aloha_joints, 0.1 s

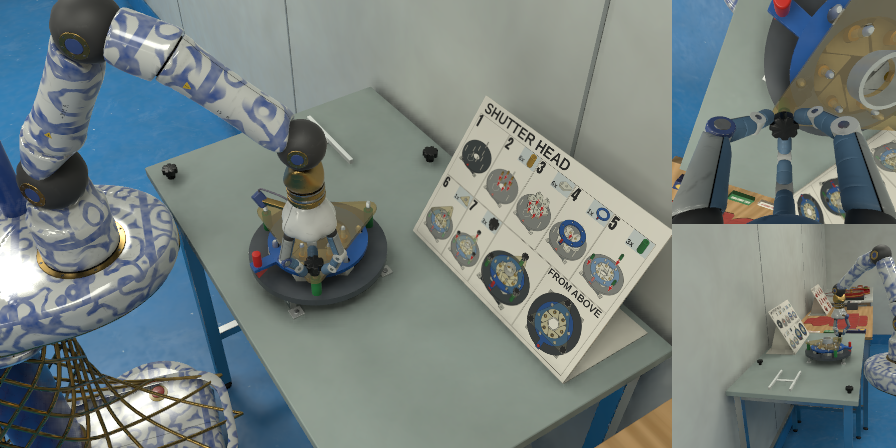R joints 39 24 12 107 -6 50 -41, 445 -210 119, 1 0 -100, 96 30 1, 27, tips 0 -21 146, 19 10 146, -18 11 146. Torso joints 534. Base. Camera 278 -1025 994, 18 70 -69, 96 -29 -4
[0.675, 0.411, 0.210, 1.864, -0.100, 0.871, -0.717, 0.19, 0.000, -0.021, 0.146, 0.019, 0.010, 0.146, -0.018, 0.011, 0.146, 0.534, 0.000, 0.000, 0.000]

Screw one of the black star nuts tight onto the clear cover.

[0.576, 0.404, 0.091, 1.866, -0.045, 0.866, -0.241, 0.09, 0.000, -0.012, 0.143, 0.007, 0.005, 0.140, -0.006, 0.002, 0.140, 0.534, 0.000, 0.000, 0.000]
